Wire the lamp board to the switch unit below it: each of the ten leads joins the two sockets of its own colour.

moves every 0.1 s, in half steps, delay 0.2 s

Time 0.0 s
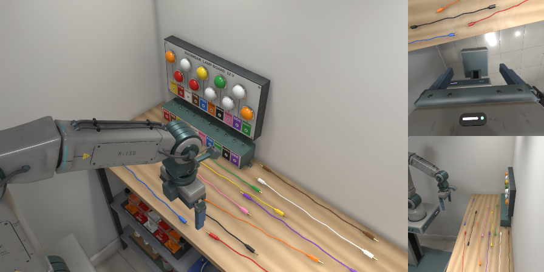C541 R488664369500600500566499425110e418577324

hold
B500500504
B500500513
B500500528
B500500543
R498500502 B500500556
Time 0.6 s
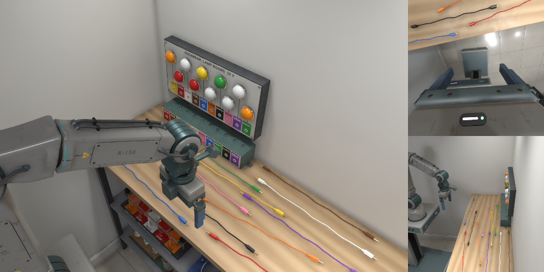C541 R487664371500600500567500426110e418577324

B500500566
B500500573
B500500579
B500500582
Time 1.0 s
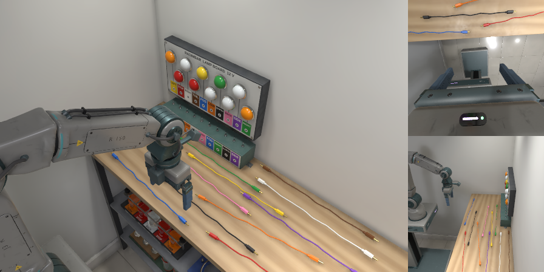C541 R477664383500600500578500437110e417577326

B500500583
B500500581
B500500576
B500500569
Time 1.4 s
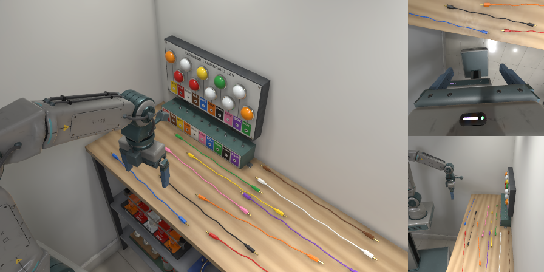C541 R460664398501600500590499457110e414577328

B500500558
B500500546
B500500533
R502500500 B500500519
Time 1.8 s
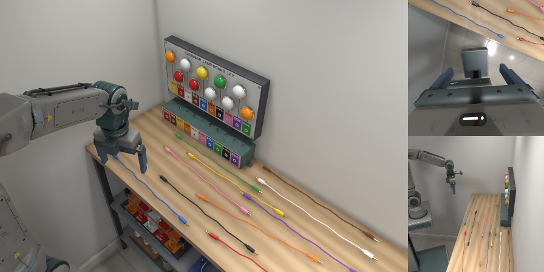C541 R443664406501600500597499474110e411577330

B503500507
B514500500
R502500500 B526500498
B530500499
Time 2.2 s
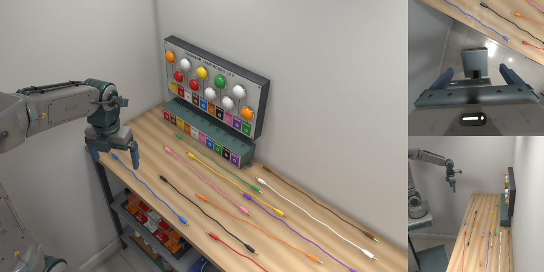C541 R439664409501600500598499479110e410577330

B521500499
B510500496
B505500485
B508500469
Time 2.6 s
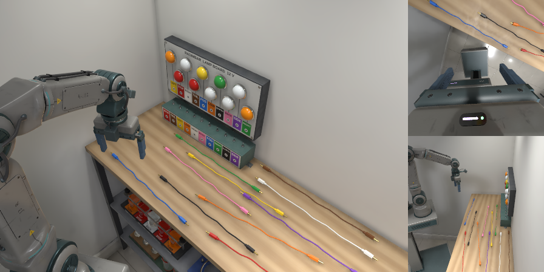C541 R442664419500600500598499478110e412577340

B514499452
R504502503 B520499439
B523498430
R502500500 B525498425
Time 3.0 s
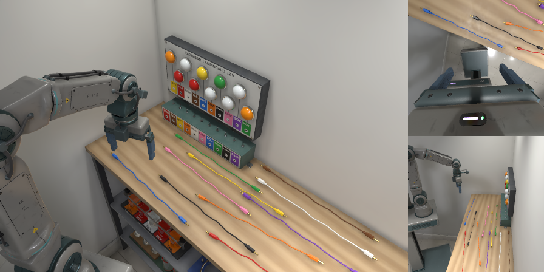C541 R449664418501600500596499472110e414577343

B526498421
B527498423
B525498426
B523498433
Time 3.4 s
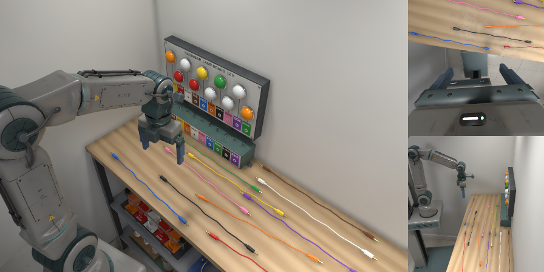C541 R473664417501600500587499450110e421577350

R500500498 B519499443
B515499457
B509499472
R498498500 B504500487
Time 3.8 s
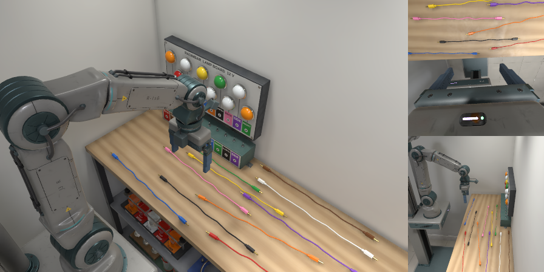C541 R492664412500600500576500435110e429577356

R496498501
hold
hold
hold
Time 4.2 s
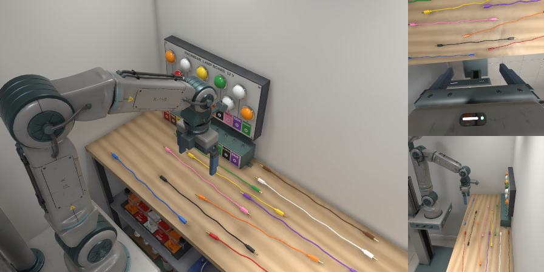C541 R495664410500600500574500433110e431577357

hold
R500508500e500508500
R500522500e500522500
R500538500e500538500
R500550500e502546502
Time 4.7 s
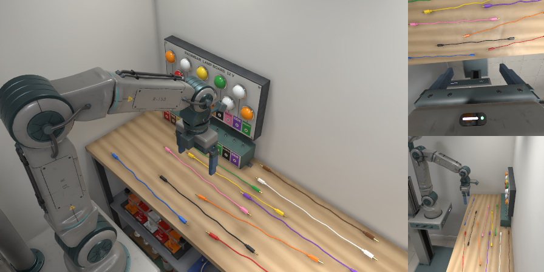C541 R495664410501600500574499433110e431577357

R500558500e504548503
R500554500e502546502
R500548500e500544500
R500540500e498544500
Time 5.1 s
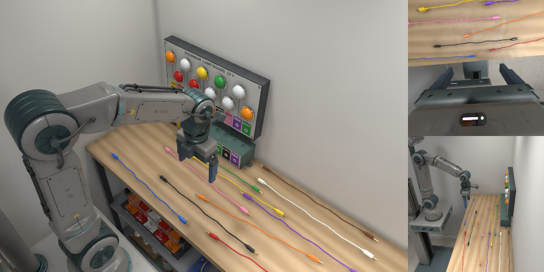C541 R495674410500600500574499433110e431586358

R500542500e500544500
R500542500e500544498
R500534500e498544498
R500518500e496532497
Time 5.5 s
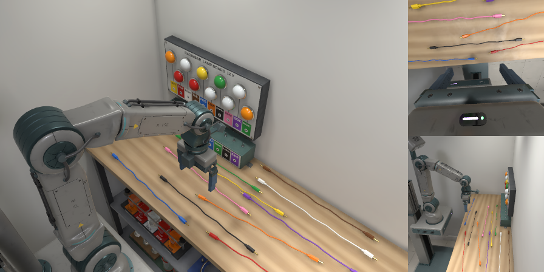C541 R495683410500600500574499433110e431595358

hold
hold
hold
hold
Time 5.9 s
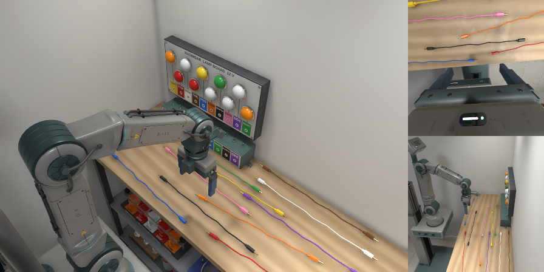C541 R495688410500600500574499433110e431601357

hold
R497514526500498500482
R495528554500494500460
R491540584502476498465
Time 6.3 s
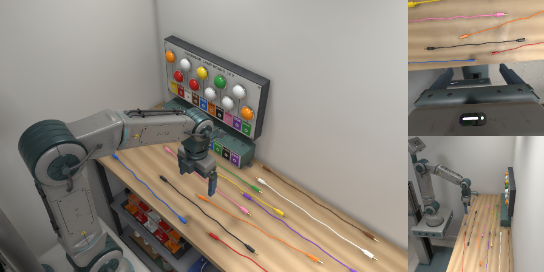C541 R495688410501600500574499433110e431601357

R490542596507458495473
R486536595511446494500
R487532589513442495484
R487526579513442495500
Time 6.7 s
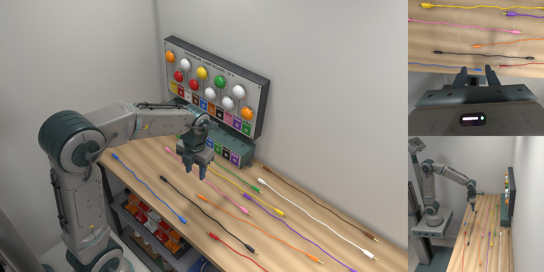C541 R494694425502600501583499445043e437601365

R488524575515442497500
R489520571515442499500
R489520569516444499500
R490520567516444501500
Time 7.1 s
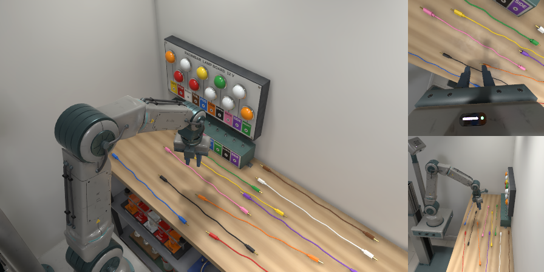C541 R491701444502599512599500487027e441603373

R490520567516442501500
R490520567516442503500
R489520571515442505500
R488522575513442507500
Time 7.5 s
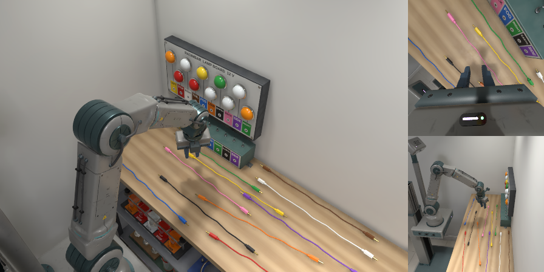C541 R489705457494597522596500527027e447605380

R489526580511442506500
R489532581509446506500
R489538580507454506500
R491544561503468505500
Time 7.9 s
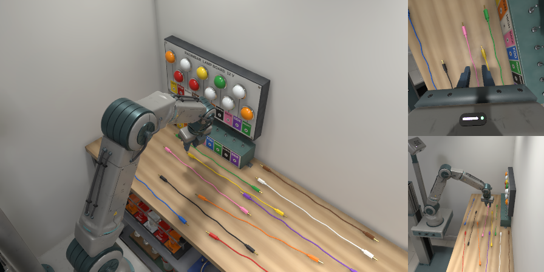C541 R487709471482595524581500559027e458611390

R496544540502484502495
R496528518502494500500
R499512506
hold
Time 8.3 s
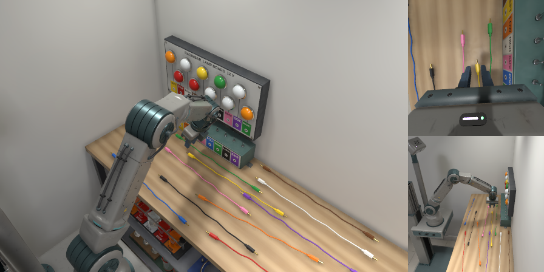C541 R486718483473594521564501577023e467621401

hold
hold
R510540492500500498500
R517578485
R515582487
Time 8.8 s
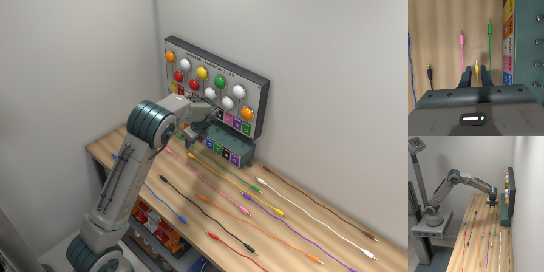C541 R486719484473594522564500577022e467622402

R507550495
R500524500500500498500
R500514500
hold
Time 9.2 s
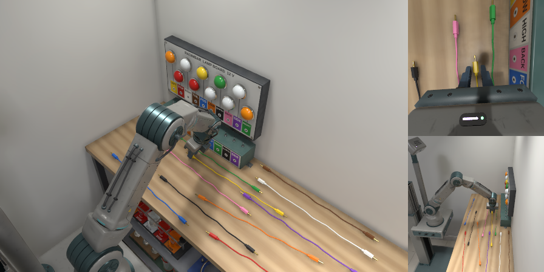C541 R488732482474594522564500577022e472626405

hold
R500500500500500500478
hold
hold
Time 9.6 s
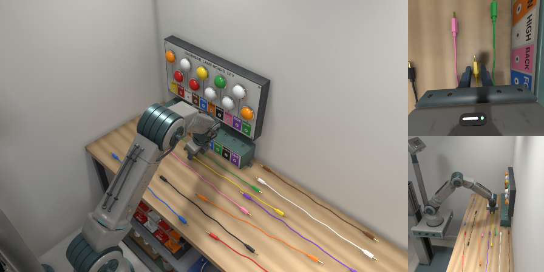C541 R488734482475594522564499577022e472627405

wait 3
R491474506
R478448516500504500500
R452428535500512500500
R428428550498520500500
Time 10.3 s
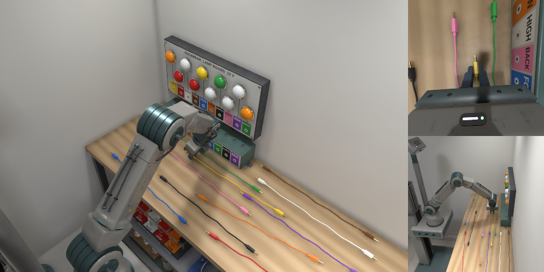C541 R488734482475594522564499577012e472626405

R408434560500528500500
R397442560500532500500
R391450553500536500500
R388452548500538500500
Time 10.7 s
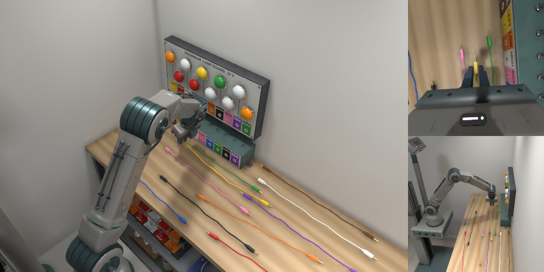C541 R475718492478594525573499568012e461621405

R382452534500542500500
R383450520502544500500
R381450502502546500500
R384450488500548500500
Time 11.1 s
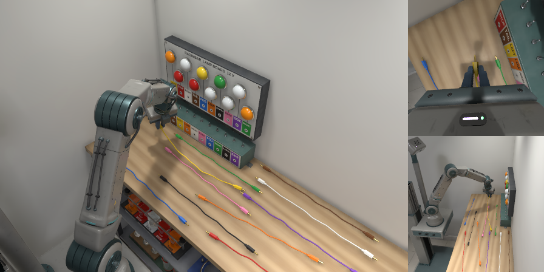C541 R453708502485594530588499547012e446616406

R388452470500548500500
R394454459500546502500
R410460452500542502500
R430470453500536500500
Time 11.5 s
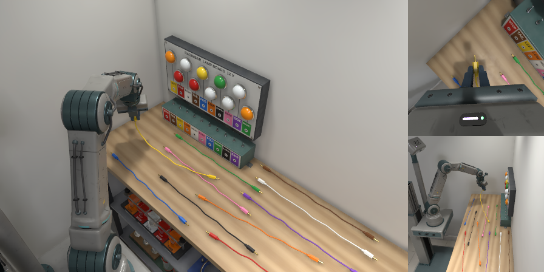C541 R429698501496594534599498516012e430611399

R459486461500526500500
R486500470500520500500
R521518488498520502500
R547532508498524502500
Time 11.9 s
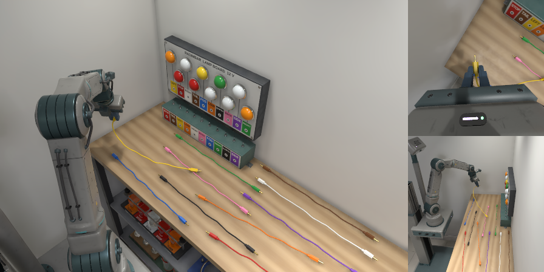C541 R414692492504594535600499491012e422607389

R576548526500532500500e494514538
R595558536500538500500
R605564545500542500500
R609564547500542500500
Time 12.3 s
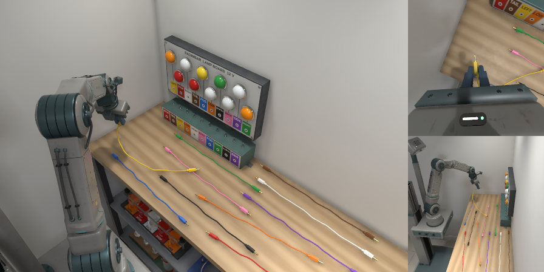C541 R420696491508594533598499478012e422608392

R608566551502538498500
R604568550502534498500
R598568551500530500500
R588566549500526500500
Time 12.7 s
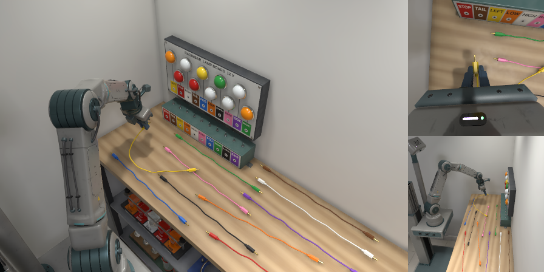C541 R444711501518594529586499449012e423615407

R570554545500516500500
R553542540502508498500
R535524530502504500500
R522510521
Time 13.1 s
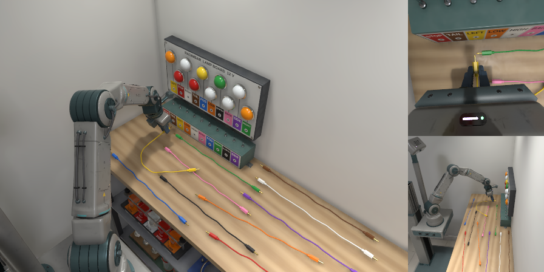C541 R462724511523594525575499434012e428626422

R510500510500500500500
hold
R500500500
hold
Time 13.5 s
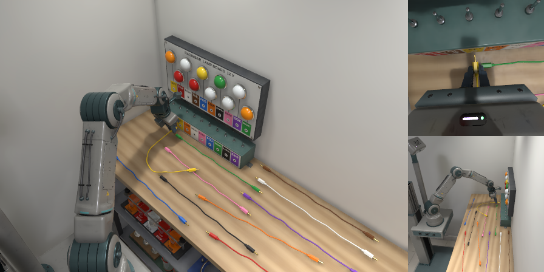C541 R467727516524594525574499433012e431631426

hold
R502498502
R503498505
R507498508
R506498509
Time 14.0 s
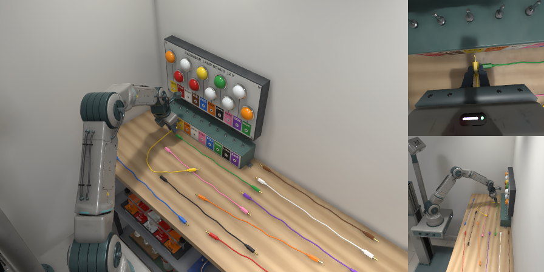C541 R467727516524594525574499433012e431631426

R508498510
R509500508
R509500508
R510498512
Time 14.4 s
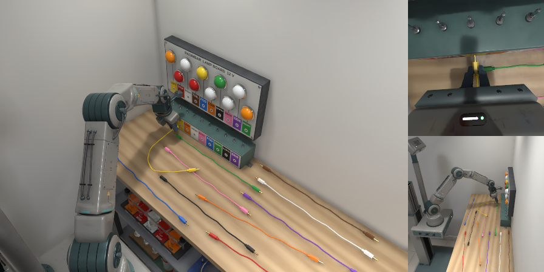C541 R468727517524594525574499433012e431632427

R508498510502500498500
R510498510
R510498510503500496500
R512498511505500497500
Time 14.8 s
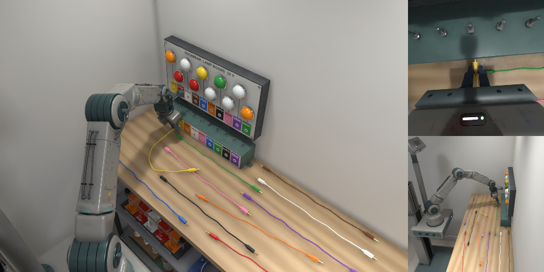C541 R470727519524594525574499433012e432633429

R514496511505500495500
R516496512507500495500
R518494512
R519494514507502495500
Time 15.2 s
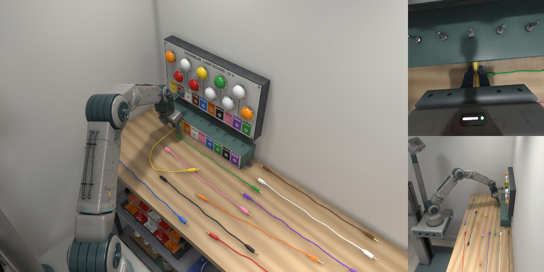C541 R471727520525593526574499433012e433634429

hold
R516496512
R512496509505500497500
R509496506502500498500
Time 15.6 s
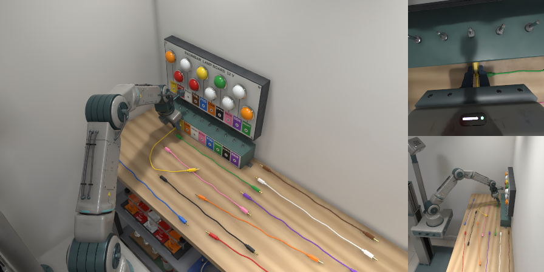C541 R471727520525593526574499433012e433634429

R505496503
R502498500500500500500
R498498500
R500498500498500500500
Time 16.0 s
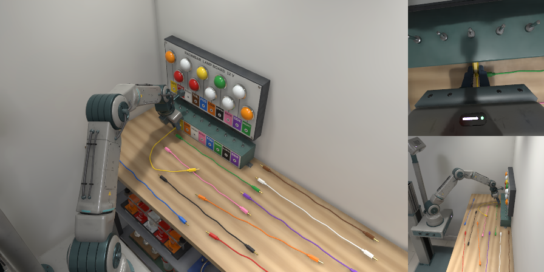C541 R471727520525593526574499433012e433634429

hold
R500498500500500500500
hold
R498498500500500500515
hold
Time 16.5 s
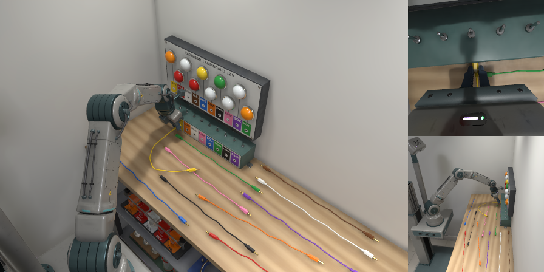C541 R471727520524594525574499433012e433634429

hold
R500500500
R501498496
R497478477500502500500
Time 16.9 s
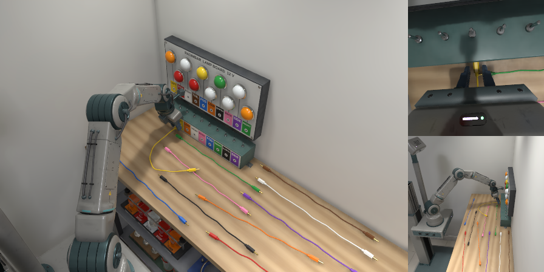C541 R471727520524594525574499433027e433634429

R494458452502506498500
R509448416505520495500
R530458388508534491500
R545472375509548486500
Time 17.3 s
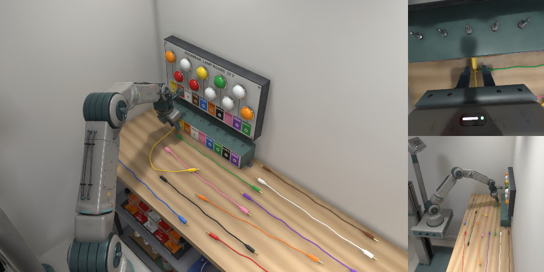C541 R470723516525593525573499432027e431630425

R550484371512554482500
R553494374510558480500
R555500375508558479500
R551514384504552480500
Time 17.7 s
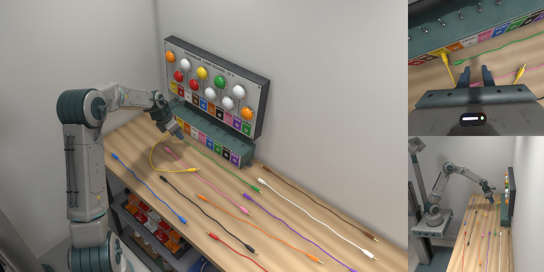C541 R477716493540589522550499414027e422618411

R544528399501542484500e445516507
R533544429500526492500e463524523
R519548459501514496495e480526528
R508534481e492518521
